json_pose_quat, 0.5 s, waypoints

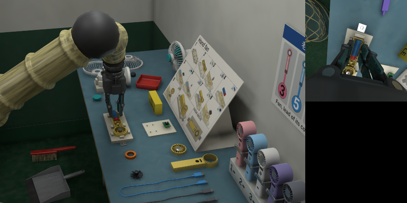R 632 -181 54, 0 1 -100, 92 -39 0, 25. Base. Camera -120 -1375 929, 53 68 -51, 79 -61 2
{"arm": {"position": [0.632, -0.181, 0.054], "rotation": [0.003, -0.833, -0.553, -0.003], "gripper": 0.025}, "base": [0.000, 0.000, 0.000]}

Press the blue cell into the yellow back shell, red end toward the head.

{"arm": {"position": [0.631, -0.184, 0.054], "rotation": [0.002, -0.833, -0.553, -0.002], "gripper": 0.008}}
